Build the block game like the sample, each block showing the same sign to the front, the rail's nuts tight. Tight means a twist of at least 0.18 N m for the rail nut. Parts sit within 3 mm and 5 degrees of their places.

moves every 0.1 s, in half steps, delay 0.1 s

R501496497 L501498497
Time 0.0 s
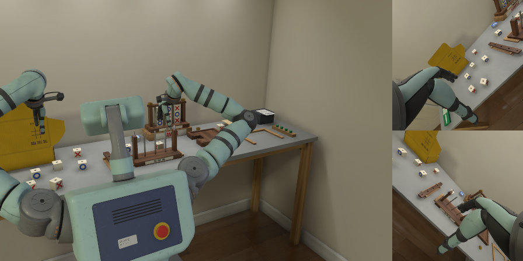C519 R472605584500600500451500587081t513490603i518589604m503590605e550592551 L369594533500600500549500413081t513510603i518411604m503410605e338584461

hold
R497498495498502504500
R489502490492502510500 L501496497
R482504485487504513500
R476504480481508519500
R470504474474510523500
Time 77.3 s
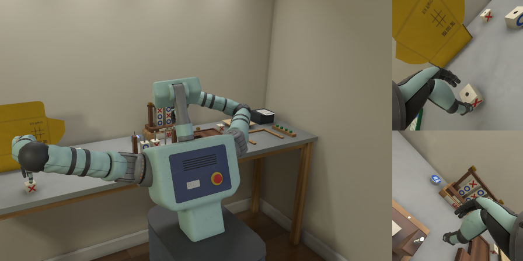C519 R478638678500600500454500589048t513509605i518569606m504569605e562614653 L334660563500600499562500421051t513493605i518429605m503428605e385600483

hold
hold
hold
L503494501
L504494502
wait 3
L503510498
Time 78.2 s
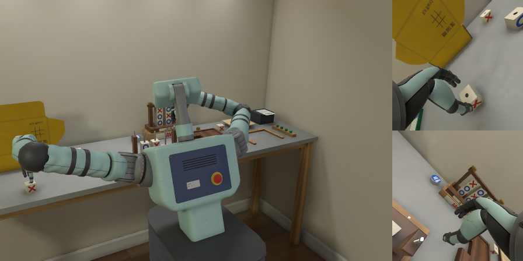C519 R478638678500600500454500589048t513509605i518569606m504569605e562614653 L334660564500600499562500421051t513493605i518429605m503428605e385600483

L503524498
L502524499
L501520497t500497500i500503500m500503500
L501512497t500492500i500508500m500508500
L502504499t500488500i500512500m500512500
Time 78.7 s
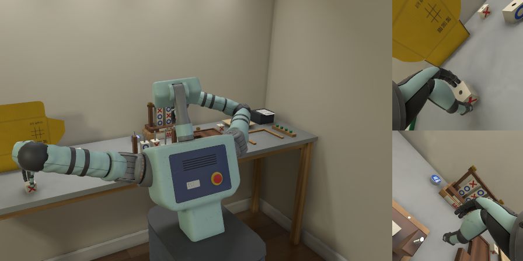C519 R478638678500600500454500589048t513509605i518569606m504569605e562614653 L334667564500600499562500421045t513490605i518432605m503431605e384600484

Lt500489500i500512500m500512500
Lt500489500i500512500m500512500
Lt500497499i500501499m500500499
L502496499t501492498i499502498m500499498
L502486499t501486497i499504498m500500498
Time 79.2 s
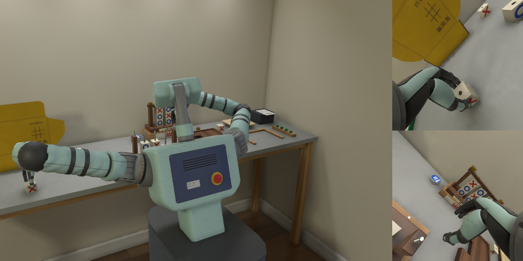C519 R478638678500600500454500589048t513509605i518569606m504569605e562614653 L334667564500600499562500421035t513486605i518439605m503438605e384600484

L504472500t501488498m500502499
L508454502i500508499m500505499
L513440506
L528430518500502500500
L547424530e497504502
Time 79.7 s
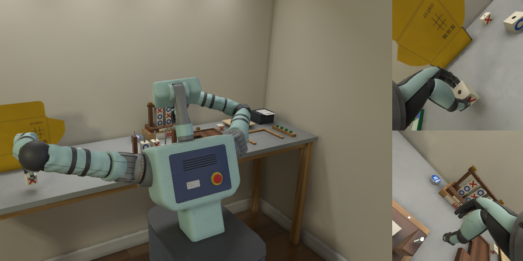C519 R478638678500600500454500589048t513509605i518569606m504569605e562614653 L337654566500600499561500421034t513484604i518438605m503438605e386599482

L563430541500504500500
L574442551
L581456556502504499500
L584464556
L585470558500504500500
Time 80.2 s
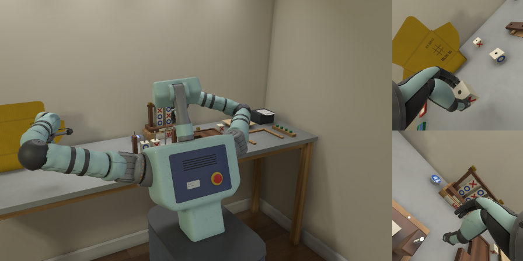C519 R478638678500600500454500589048t513509605i518569606m504569605e562614653 L357640580500600500559500419034t513484605i518438605m503438605e383600487

L586474560500504500500
L588476559502504499500
L587476557
L587476557500504500500e463520596
L586476560500504500500e472512607
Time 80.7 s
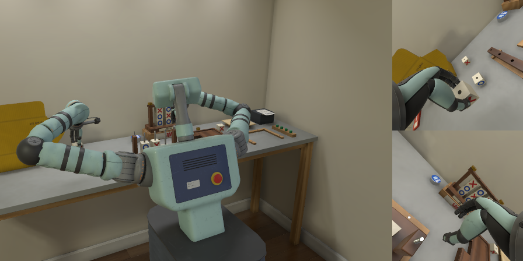C519 R478638678500600500454500589048t513509605i518569606m504569605e562614653 L381634597499600500556500417034t513484605i518438605m503438605e372604507

L586474560500504500500
L588476559499504498500
L588476559501504497500
L587474557502504499500
L587476557
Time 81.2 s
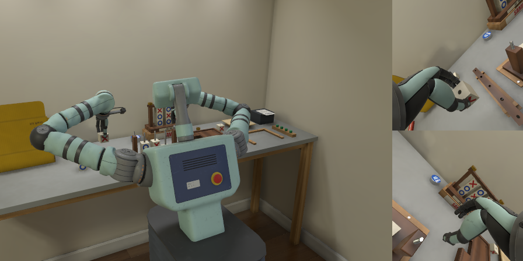C519 R478638678500600500454500589048t513509605i518569606m504569605e562614653 L405628614500600499553500415034t513484605i518438605m503438605e372602537

L587476557502504499500
L587476557t500489498m500504499
L585478558502502499500
L585482558501504502500
L584488556
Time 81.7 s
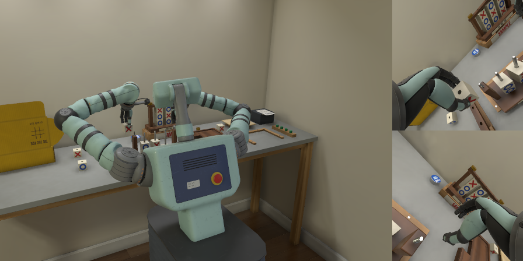C519 R479638678500600500454500589048t513509605i518569606m504569605e562614653 L429622631499600499551500414034t513484604i518439605m503438605e386594563

L572498547502502499500e551504567
L555508536
L531516521502502499500
L512520509
L503516501
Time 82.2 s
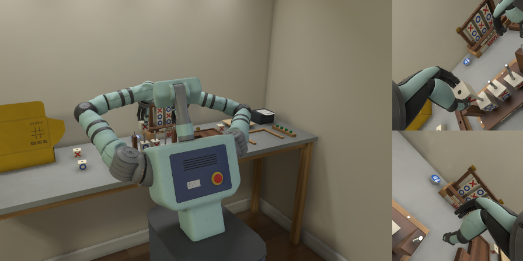C519 R479638678500600500454500589048t513509605i518569606m504569605e562614653 L442626640499600499550500413034t513484604i518439605m503438605e395595575

L501508497
L500502496502500499500
hold
L499496498
L499496498
